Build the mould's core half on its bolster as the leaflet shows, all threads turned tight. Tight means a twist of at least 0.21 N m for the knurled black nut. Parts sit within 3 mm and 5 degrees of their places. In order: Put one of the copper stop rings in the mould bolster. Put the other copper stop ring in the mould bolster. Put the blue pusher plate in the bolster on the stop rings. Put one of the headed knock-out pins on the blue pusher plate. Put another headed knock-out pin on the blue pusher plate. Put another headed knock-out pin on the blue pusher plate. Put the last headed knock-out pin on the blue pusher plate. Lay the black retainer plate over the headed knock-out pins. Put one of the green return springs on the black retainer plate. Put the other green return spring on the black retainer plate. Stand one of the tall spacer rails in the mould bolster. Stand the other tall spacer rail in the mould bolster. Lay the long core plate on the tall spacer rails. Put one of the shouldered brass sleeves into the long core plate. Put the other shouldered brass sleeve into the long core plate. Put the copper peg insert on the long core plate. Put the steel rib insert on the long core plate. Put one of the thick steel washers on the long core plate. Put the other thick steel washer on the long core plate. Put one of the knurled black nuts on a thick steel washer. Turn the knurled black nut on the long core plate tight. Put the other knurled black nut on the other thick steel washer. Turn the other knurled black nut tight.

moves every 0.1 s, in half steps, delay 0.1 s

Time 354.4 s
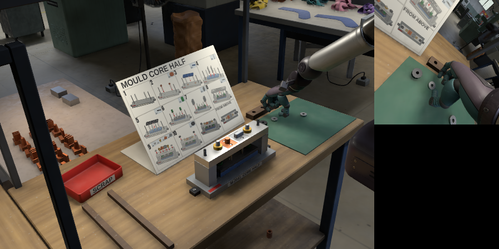C530 R570669551500600500434500575021t516522606i517572607m506544574r490540566l478539560e630562476

R499530496
R499528496
R500520498
R500510498
hold
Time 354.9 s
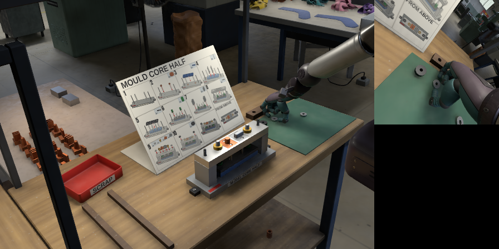C530 R570675551500600500434500575021t516522606i517572607m506544574r490540566l478539560e629567476

hold
Rt501505500i500496500
hold
Ri501496500
Ri500496500
Rt500501500i500496500
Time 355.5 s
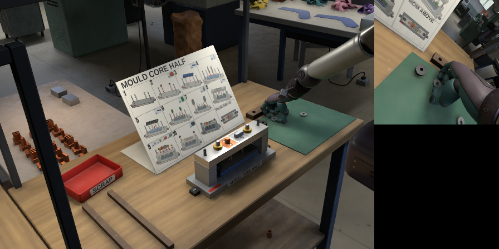C530 R570675551500600500434500575014t517527606i517568607m506544574r490540566l478539560e629567476

Rt500501500i500496500
Rt500503500i500496500
Rt500503500i500496500
Rt500500499i500499500
Rt501502498i501497498m500500498r500500498l501500498
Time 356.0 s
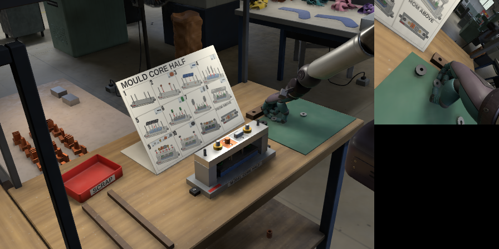C530 R570675551500600500434500575010t517529607i518564608m506544574r490540566l478539560e629567476

Rt501505497i501495497m500500497r500500497
Rm500500497l501500497
R500496498t500505499i501494499m500500497r500500497l501500497
R500484498m500500497r500500497
R501466496i501494498m500500497r500500497l501500498
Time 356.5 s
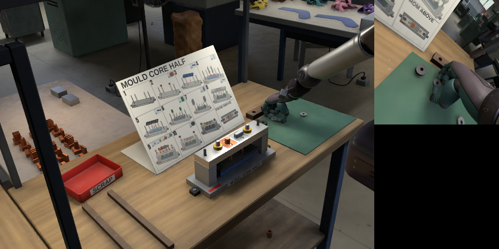C530 R570675551500600500434500575009t517529606i518563607m506544570r490540563l479539556e629567476

R497430493t501506498m500500497r500500497l500500498
R494400485
R486374470i501494497m500500497r500500497l500500498
R479368450
R467376424m500500497r500501498l500501498
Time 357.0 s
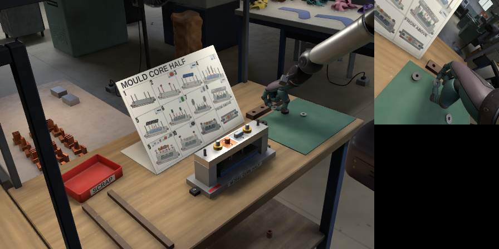C530 R569657548500600501434499575009t517529607i518563607m506544566r491540559l479539553e629544474

R458394405
R449418385
R445442372m500501499r499501499l500501499
R440464363
R440482363
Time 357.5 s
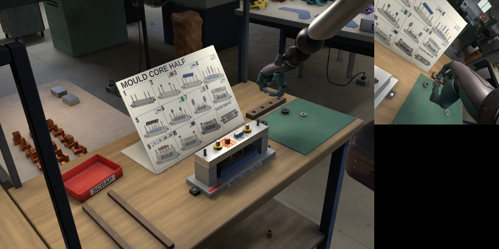C530 R558637526500600501434499575009t517529607i518563607m506544563r490541557l479541551e613514464

R441500368i501494498r500502499l500501500
R449518383e376466453
R466532418e405496475
R484538457e440516497
R498528486
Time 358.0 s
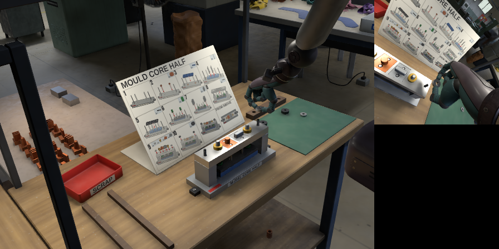C530 R547639501500600501434500575009t517530607i518563608m506545563r490543556l478542551e589507456

R502514498
hold
hold
hold
hold
R500502500
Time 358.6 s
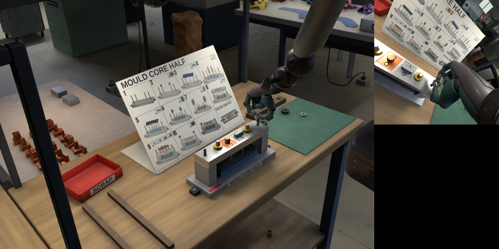C530 R547642500500600500434500575009t517530607i518563608m506545563r490543556l478542551e588509457

R500504502
R502508500
R502510500
R502512498
R502512498
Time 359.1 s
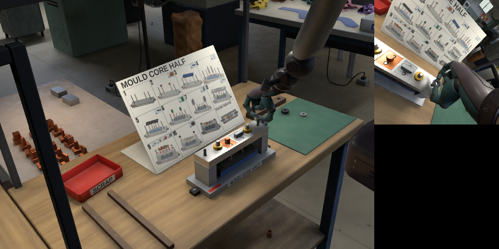C530 R546644501500600500434500575009t517530607i518563608m506545563r490543556l478542551e588510458

R502512498
R502510498
R500510498
R500510498
R502512500
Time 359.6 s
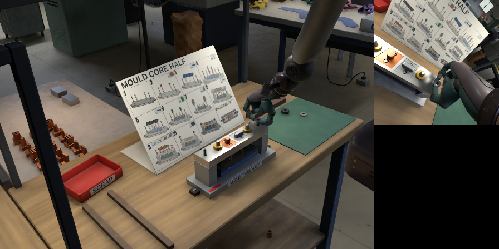C530 R546647501500600500434500575009t517530607i518563608m506545563r490543556l478542551e587513459

R502512500
R502512498
R502508498
hold
hold
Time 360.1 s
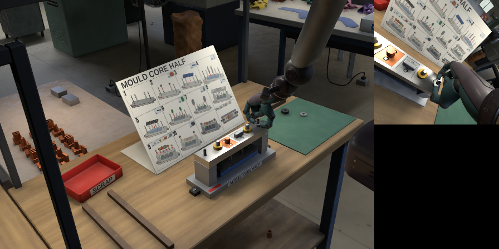C530 R546649501500600500434500575009t517530607i518563608m506545563r490543556l478542551e586514461

hold
hold
R502502498
hold
hold
R502498498
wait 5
Rt500503499i500496499
R502498500t500501500i500499500
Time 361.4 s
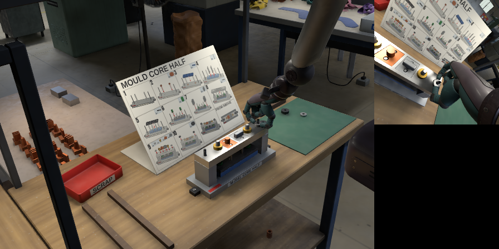C530 R547649501500600500434500575010t517530607i518563608m506545563r490543556l478542551e586514461

Rt500498500i500502500
Rt500495501i500504500
Rt499491500i499508499m500499502r500499502l500499501
Ri499508499m500499506r500497503l501498503
Ri499505500m500498507r500498506l501498506
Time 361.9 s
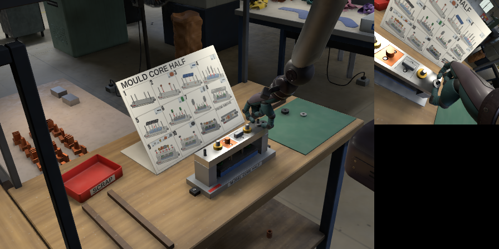C530 R547649501500600500434500575021t517522607i517571607m506544565r490542558l478541552e586514461

Rt500500499m500499507r500499504l500500504
Rm500500506r500500503l500500503
Rm500501504r500500502l500500502
R502490498i500499500r500500502
R502472498r500500502l500500502
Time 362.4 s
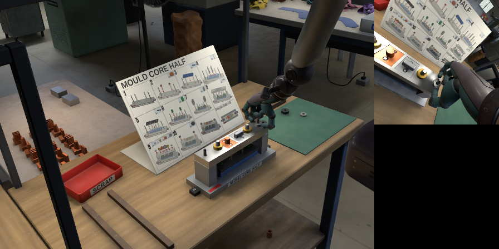C530 R547649501500600500434500575022t517521606i517572608m506543574r490540563l478540558e586514460

R514448512m500500501r500500502
R538428540500502500500r500500502
R566428571r500500502
R589446595l501499501
R601468609500502500500
